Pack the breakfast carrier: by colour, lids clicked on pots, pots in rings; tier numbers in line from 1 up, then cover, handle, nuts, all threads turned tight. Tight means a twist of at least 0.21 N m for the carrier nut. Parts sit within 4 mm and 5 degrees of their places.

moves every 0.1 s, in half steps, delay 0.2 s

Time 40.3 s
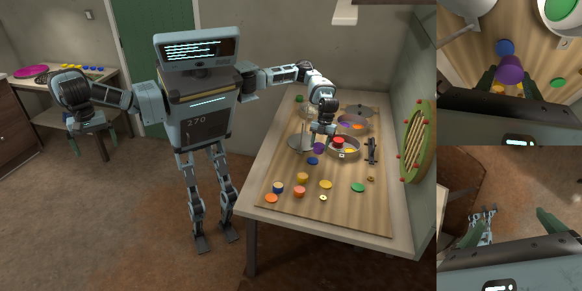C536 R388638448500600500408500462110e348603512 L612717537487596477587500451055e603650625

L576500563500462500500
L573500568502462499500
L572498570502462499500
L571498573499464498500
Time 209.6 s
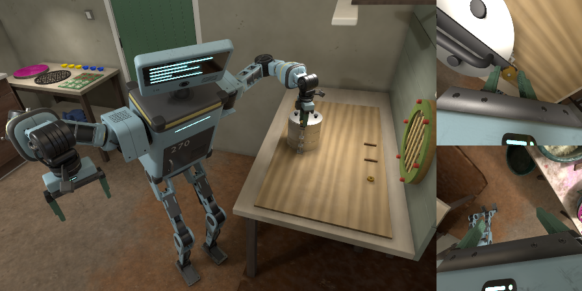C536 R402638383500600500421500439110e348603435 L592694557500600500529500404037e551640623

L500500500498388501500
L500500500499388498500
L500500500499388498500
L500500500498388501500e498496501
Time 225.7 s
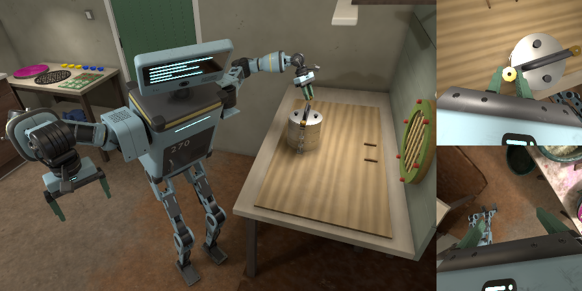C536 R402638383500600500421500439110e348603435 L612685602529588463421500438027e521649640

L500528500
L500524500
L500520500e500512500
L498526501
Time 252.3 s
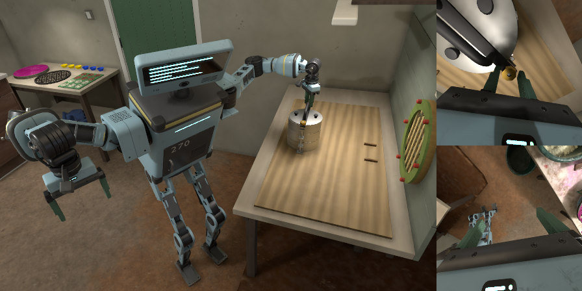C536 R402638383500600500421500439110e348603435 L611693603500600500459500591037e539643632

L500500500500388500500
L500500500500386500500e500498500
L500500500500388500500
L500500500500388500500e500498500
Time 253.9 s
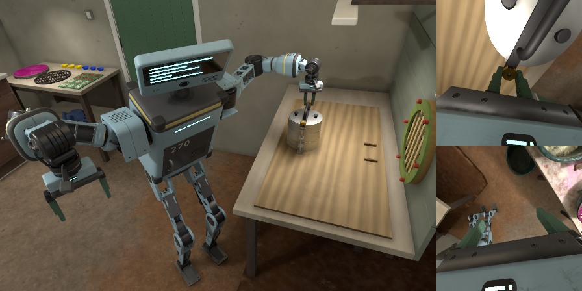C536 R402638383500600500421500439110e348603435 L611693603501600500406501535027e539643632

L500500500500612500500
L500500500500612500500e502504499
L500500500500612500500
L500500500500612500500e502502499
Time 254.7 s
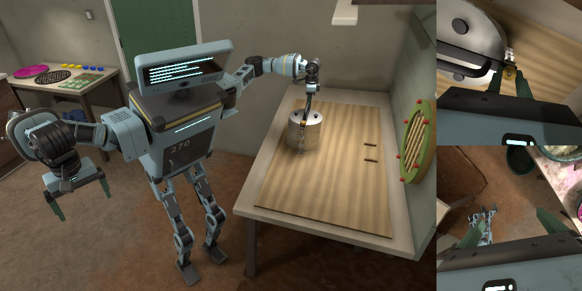C536 R402638383500600500421500439110e348603435 L611693603500600500546500589027e539644632

L501500502500612500500
L501500502500612500500e502504499
L501500502500612500500
L501500502500612500500e500504500
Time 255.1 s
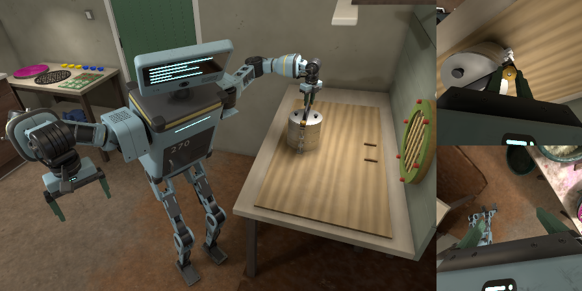C536 R402638383500600500421500439110e348603435 L611693603500600500597500525027e539645632

L501500502500612500500
L501500502500612500500e500504500
L501500502499614498500
L501500502500612500500e502502499
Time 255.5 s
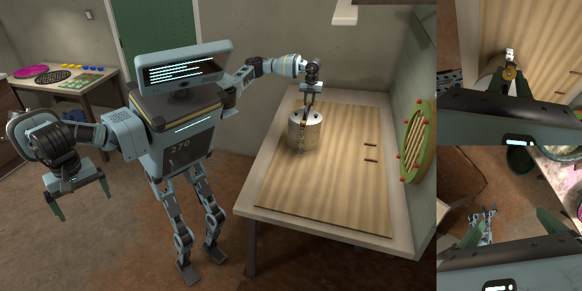C536 R402639383500600500421500439110e348604435 L611693603500600500583500444027e539645632

L501502502500612500500
L502502501500612500500e500506500
L502502501500604500500
L502500501500566500500
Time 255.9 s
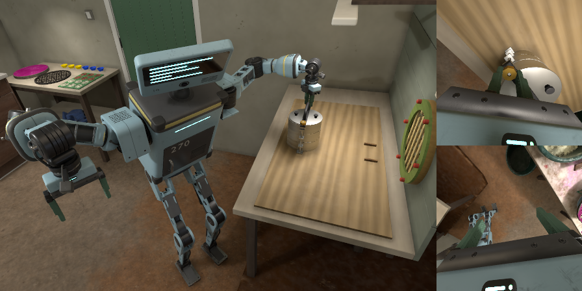C536 R402638383500600500421500439110e348603435 L611693603500600500513500401027e539646632

L502500501500524500500
hold
hold
L502500501499500498510
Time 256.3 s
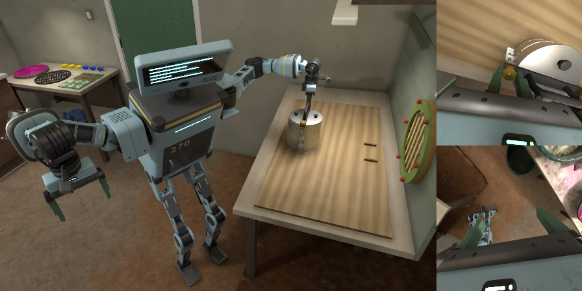C536 R402639383500600500421500439110e348603435 L611693603500600500473500404027e539646632

hold
hold
hold
L499500498500474500500
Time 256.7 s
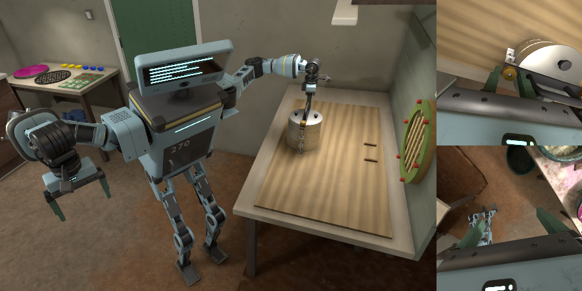C536 R402638383500600500421500439110e348603435 L611693603501600500473500404037e539646632

L498500499500430500500e502504499
L500500500500398500500
L500502500500388500500e502500499
L500500500500388500500
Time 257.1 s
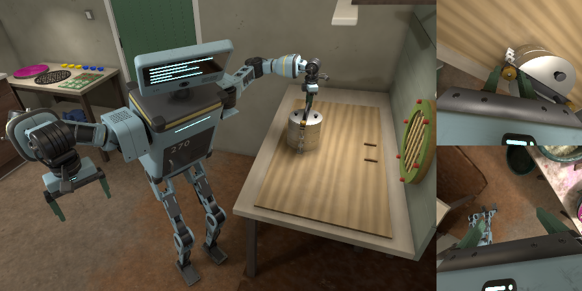C536 R402639383500600500421500439110e348603435 L611693603501600500518500402037e539646632

L500500500498388501500e500500500
L500500500498388501500
L500500500500388500500e500500500
L500500500500388500500
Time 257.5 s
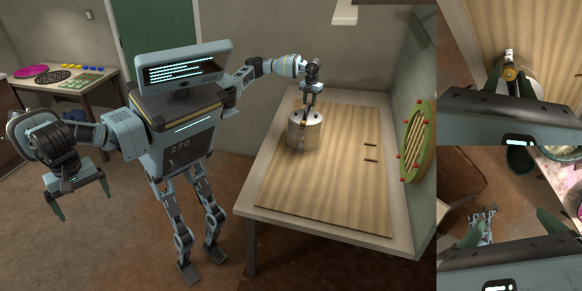C536 R402639383500600500421500439110e348603435 L611694603500600500585499448037e539645632

L500500500500388500500e500498500
L500500500500388500500
L500500500500388500500e500500500
L500500500500388500500
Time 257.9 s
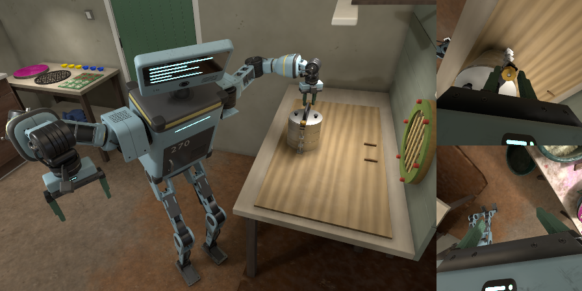C536 R402639383500600500421500439110e348603435 L611694603500600500596500529037e539645632

L500500500500386500500e500500500
L500500500500388500500
L500500500500388500500e500496500
L500500500500388500500
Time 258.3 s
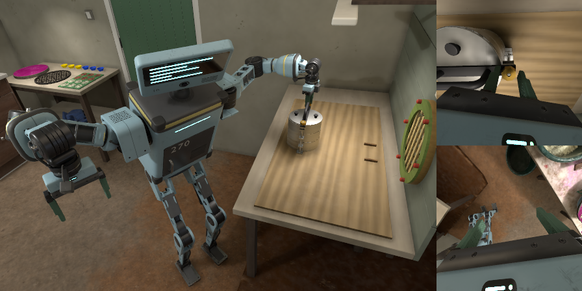C536 R402639383500600500421500439110e348604435 L611694603500600500541500591037e539644632

L500500500500388500500e500500500
L500500500500388500500
L500500500500388500500e500500500
L500500500500388500500
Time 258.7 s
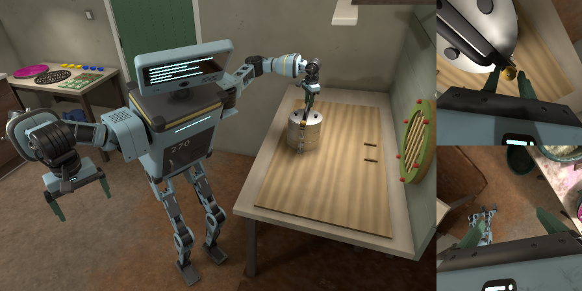C536 R402639383500600500421500439110e348604435 L611694603500600500459500591037e539643632

L500500500500388500500e500498500
L500500500500388500500
L500500500500388500500e500498500
L500500500500388500500
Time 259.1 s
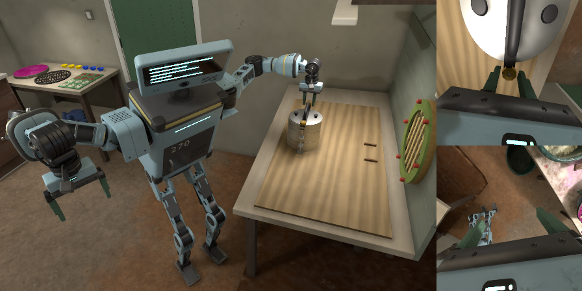C536 R402638383500600500421500439110e348603435 L611694603501600500405501530037e539643632

L500500500500388500500e502498499
L500500500500412500485
L500500500500458500500
hold
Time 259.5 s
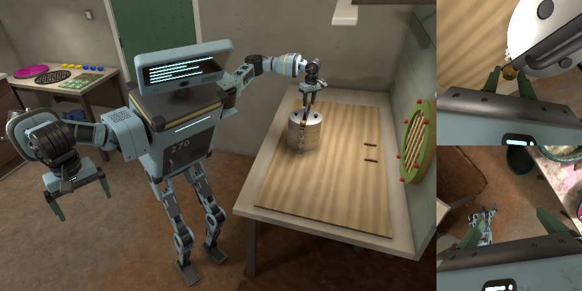C536 R402638383500600500421500439110e348603435 L611694603501600500411500455033e539642632

L500500500500500500500
L500500500500524500500
L500500500500570500492e502506499
L500500500500602500500
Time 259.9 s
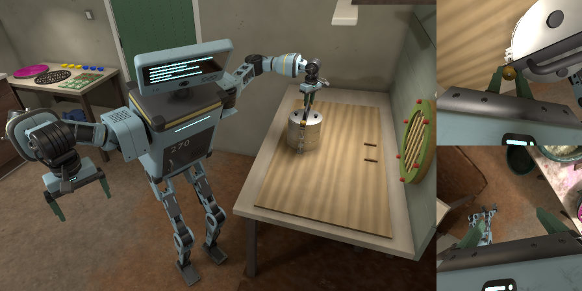C536 R402639383500600500421500439110e348603435 L611694603500600500410500457027e539642632

L500500500500612500500e502506499
L500500500500612500500
L500500500500612500500e502504499
L500500500500612500500
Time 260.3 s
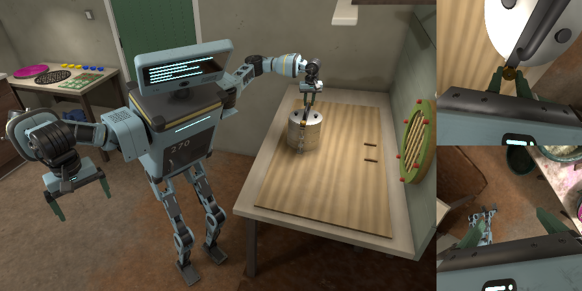C536 R402638383500600500421500439110e348603435 L611694603500600500406500535027e539643632

L500500500500612500500e500506500
L500500500500612500500
L500500500500612500500e500504500
L500500500500612500500
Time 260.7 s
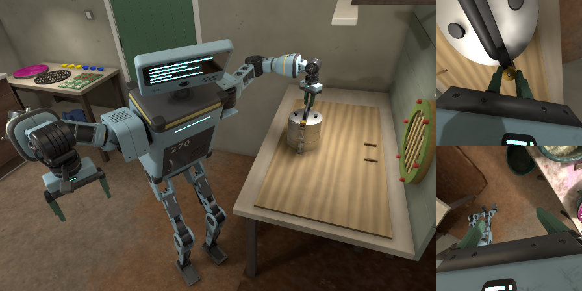C536 R402639383500600500421500439110e348604435 L611694603500600500463500593027e539644632

L500500500500612500500e502502499
L501500502500614500500
L501500502500614500500e500504500
L501500502500612500500
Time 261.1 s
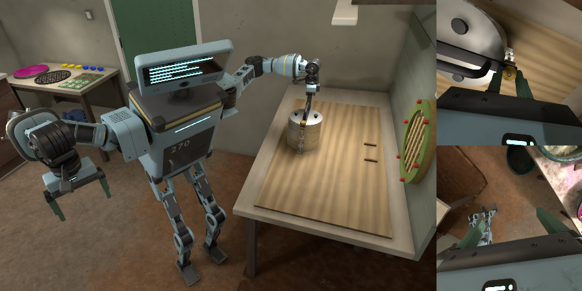C536 R402638383500600500421500439110e348603435 L611694603500600500546500589027e539644632

L501500502500612500500e500506500
L501500502500612500500
L501500502500612500500e497506503
L501500502500612500500
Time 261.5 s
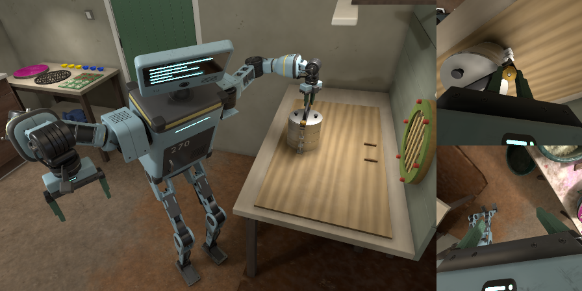C536 R402639383500600500421500439110e348604435 L611694603500600500597500525027e539645632

L501500502500612500500e498502501
L501500502500612500500
L501500502500612500500e498504501
L501500502500612500500
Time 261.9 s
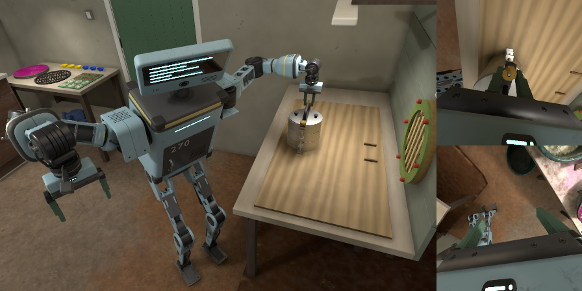C536 R402639383500600500421500439110e348604434 L611694603500600500583500444027e539645632

L501500502500612500500e502502499
L501500502500612500500
L501500502500612500500e502506499
L501500502500588500500
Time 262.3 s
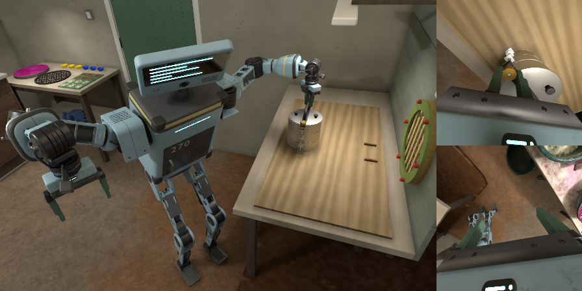C536 R402638383500600500421500439110e348603435 L611694603500600500513500401027e539645632

L502500501500542500500
hold
hold
hold
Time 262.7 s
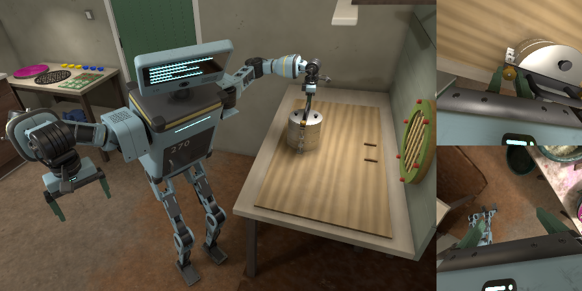C536 R402639383500600500421500439110e348603435 L611694603500600500473500404027e539646632

L501500502500500500510
hold
hold
hold
L499500498500474500500
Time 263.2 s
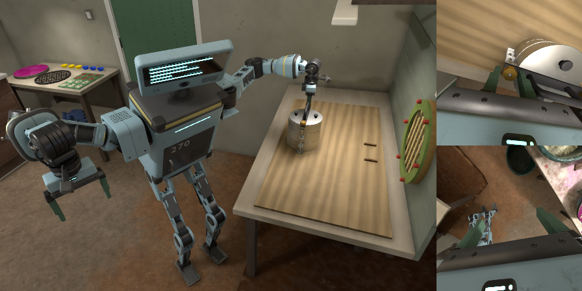C536 R402638383500600500421500439110e348603435 L611694604500600500473500404037e539646632

L499500498500430500500e500500500
L500500500500398500500
L500500500500388500500e500500500
L500500500500388500500
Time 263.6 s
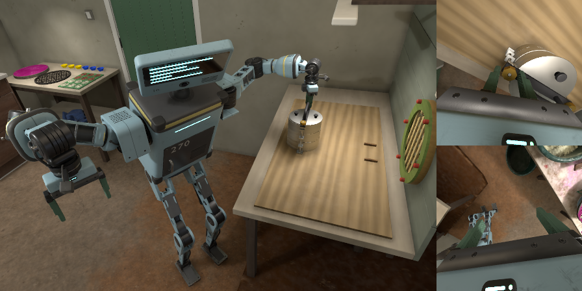C536 R402638383500600500421500439110e348603435 L611694603500600500518500402037e539645632

L500500500499388498500e500498500
L500500500499388498500
L500500500500388500500e500502500
L500500500500388500500
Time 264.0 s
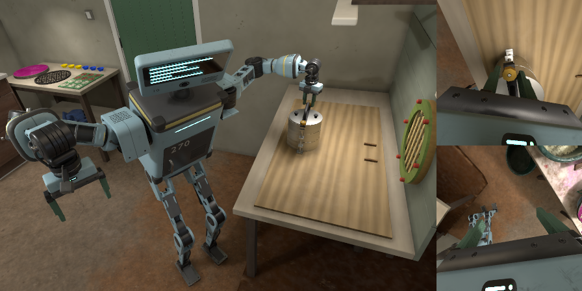C536 R402639383500600500421500439110e348604435 L611694603501600500580500440037e539645632

L502500499500388500500e500500500
L500500500500388500500
L500500500500388500500e500498500
L500500500499388498500
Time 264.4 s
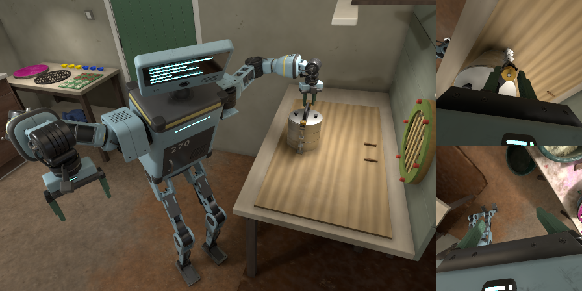C536 R402638383500600500421500439110e348603435 L611694603500600500596500530037e539645632

L500500500499388498500e500498500
L500500500500388500500
L500500500500388500500e500500500
L500500500500388500500
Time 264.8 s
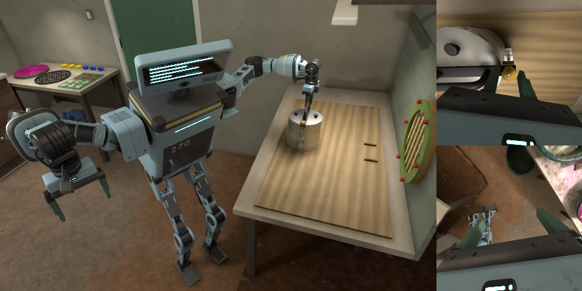C536 R402639383500600500421500439110e348604435 L611694603501600500541500591037e539644632

L500500500500388500500e500500500
L500500500500388500500
L500500500500388500500e500500500
L500500500500388500500
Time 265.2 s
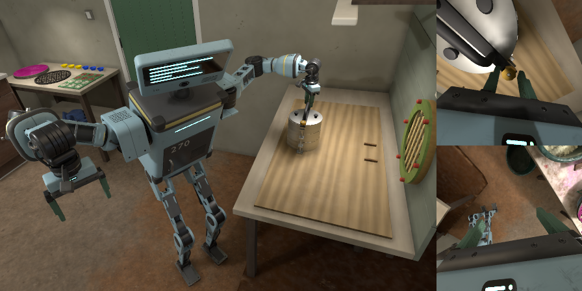C536 R402638383500600500421500439110e348603435 L611694603500600500459500591037e539644632

L500500500500388500500e498498501
L500500500500388500500
L500500500500388500500e498498501
L500500500500386500500
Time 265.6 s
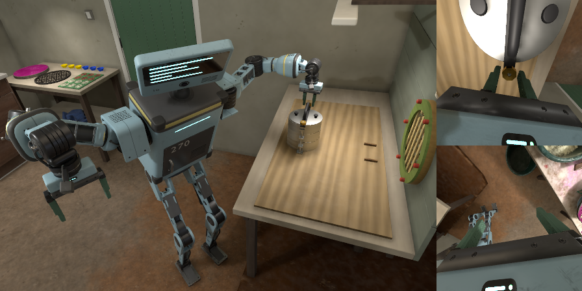C536 R402639383500600500421500439110e348603435 L611694603500600500405500530037e539643632

L500500500500388500500e498498501
L500500500500414500485
L500500500500458500500
hold
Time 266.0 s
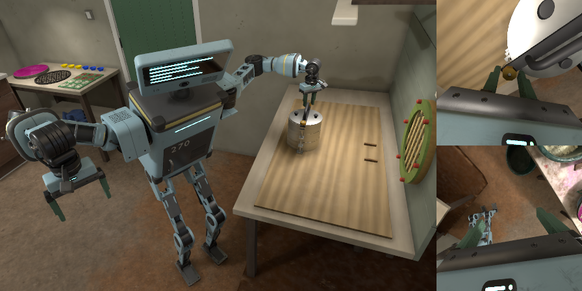C536 R402639383500600500421500439110e348603435 L611694603500600500411500455037e539642632

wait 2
L502500499500500500492
L502500499500524500500
L502500499500570500500e502504499
L500500500500602500500
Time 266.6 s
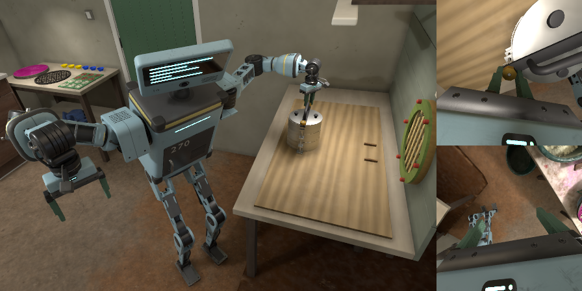C536 R402638383500600500421500439110e348603435 L611694603500600500412500452027e539642632

L500500500500612500500e497508503
L500500500500612500500
L500500500500612500500e500504500
L500500500500612500500
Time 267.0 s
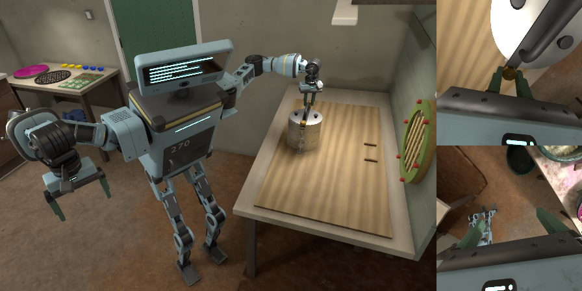C536 R402638383500600500421500439110e348603435 L611694603500600500403500524027e539643632

L500500500500612500500e500504500
L500500500500614500500
L500500500500614500500e502504499
L500500500500612500500
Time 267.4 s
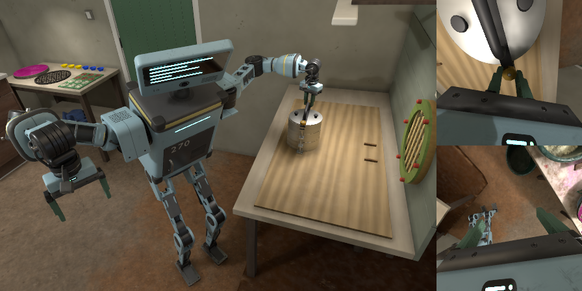C536 R402638383500600500421500439110e348603435 L611694603500600500454500589027e539643632

L500500500500612500500e502504499
L500500500500612500500
L501500502500612500500e502504499
L499500502500612500500
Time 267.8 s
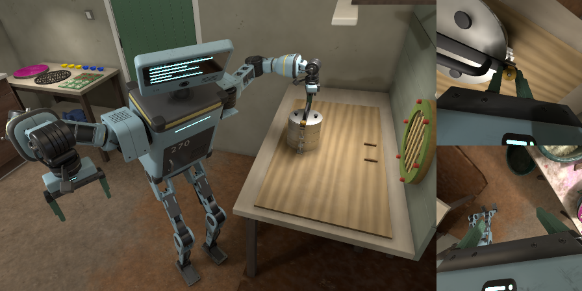C536 R402638383500600500421500439110e348603435 L611694603501600500536500593027e539644632

L501500502500612500500e502504499
L501500502500612500500
L501500502500612500500e500506500
L501500502500612500500
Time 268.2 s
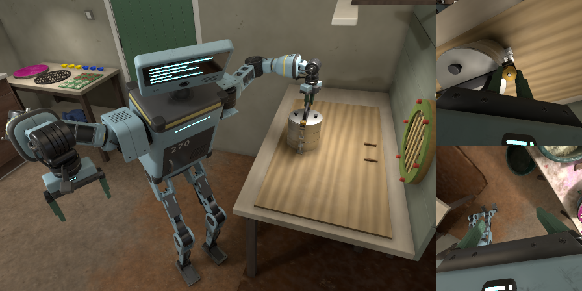C536 R402638383500600500421500439110e348603435 L611694603501600500594499535027e539645632

L501500502500612500500e502502499
L501500502500612500500
L501500502500612500500e502504499
L501500502500612500500
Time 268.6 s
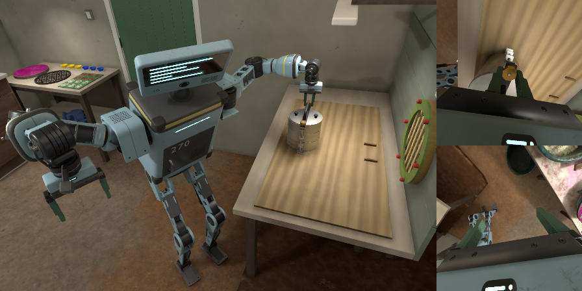C536 R402638383500600500421500439110e348603435 L611694603500600500588499453027e539645632

L501500502500612500500e500506500
L501500502500612500500
L502500501500612500500e500504500
L502500501500588500500
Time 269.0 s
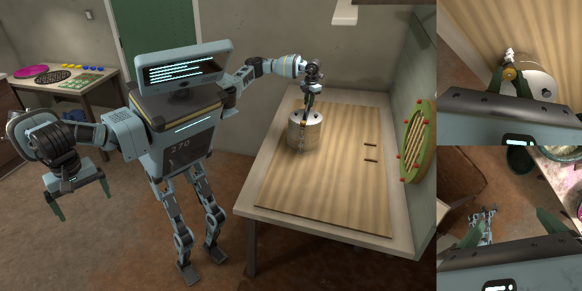C536 R402639383500600500421500439110e348604435 L611694603500600500524500403027e539646632

L502500501500542500500
hold
hold
L502500501500500500510
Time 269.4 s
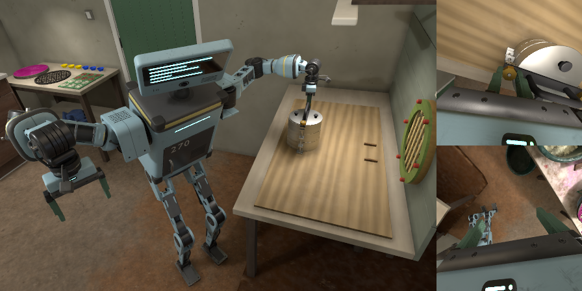C536 R402639383500600500421500439110e348603435 L611694603500600500474500404027e539646632

hold
L500500500
hold
L498500499500492500500
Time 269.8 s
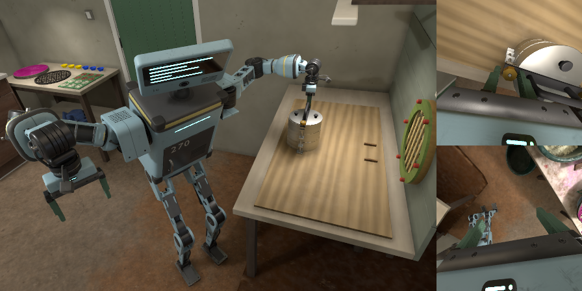C536 R402638383500600500421500439110e348603435 L611694603500600500473500404037e539646632

L500500500500452500500
L500500500500410500500e500502500
L500500500500392500500
L500500500500390500500e500500500
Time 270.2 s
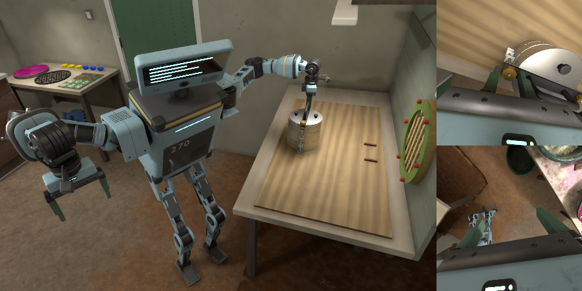C536 R402639383500600500421500439110e348603435 L611694603500600500498500400037e539646632

L500500500500388500500
L500500500500388500500e500500500
L500500500500388500500
L500500500500388500500e500500500
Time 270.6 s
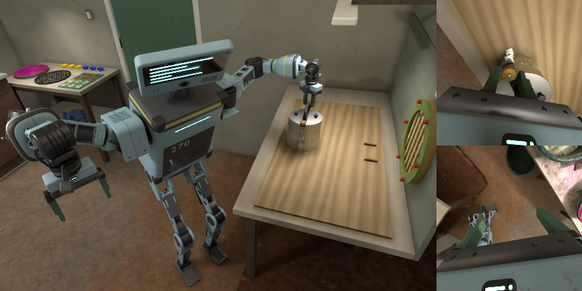C536 R402638383500600500421500439110e348603435 L611694603500600500573500431037e539645632

L500500500500388500500
L500500500500388500500e500500500
L500500500500388500500
L500500500500388500500e500500500
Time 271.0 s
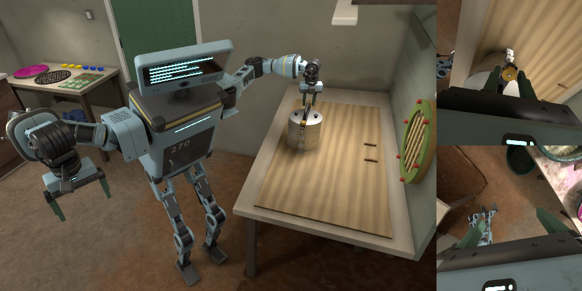C536 R402638383500600500421500439110e348603435 L611694603500600500600500509037e539645632

L500500500500386500500
L500500500500388500500e500498500
L500500500500388500500
L500500500500388500500e500500500
